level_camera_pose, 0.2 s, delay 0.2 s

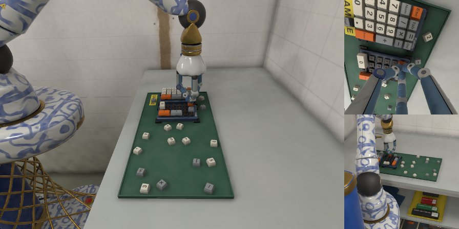R 52 318 594, 0 100 -1, 95 0 -31, 0, tips 0 -6 147, 7 4 147, -6 4 147. Base. Camera 372, -2 54 84, 100 3 0
R513579399500600499595500469000t500500500i500500500m500500500 B500500500

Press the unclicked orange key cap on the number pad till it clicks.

Rt500498497i499499496m502498496
